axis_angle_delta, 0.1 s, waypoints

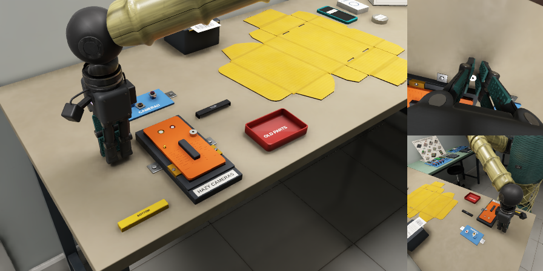R 784 196 25, 0 0 -100, 99 12 0, 13. Base. Camera 205 328 536, 67 -37 -64, -48 -88 1

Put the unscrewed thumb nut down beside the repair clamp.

position: 0.0 0.0 -0.6; rotation: -0.41 -0.42 0.81 1.0; gripper: 0.8
base: 0.0 0.0 0.0
